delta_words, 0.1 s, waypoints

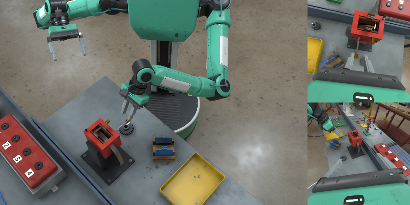R -349 853 821, 27 53 -80, -87 -22 -44, 110. L -112 972 607, -34 88 -34, -72 -1 69, 29. Base. Camera 1228, 0 83 56, 100 0 0

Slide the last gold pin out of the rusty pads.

R away 1 L left 55 up 3 near 8 tipaway 0 B500500500
